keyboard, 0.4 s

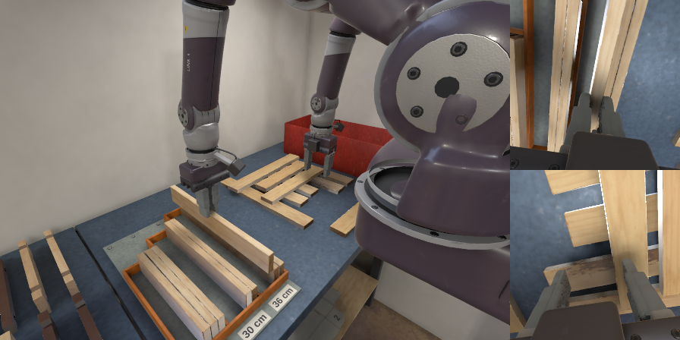R 202 387 781, -1 100 1, -72 -1 70, 63. L -112 343 496, -1 100 1, 70 0 71, 13. Base. Camera 456, -1 44 90, 100 2 0

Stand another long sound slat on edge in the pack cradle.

R> a17 w8 x8 L> a1 f15 w1 x13
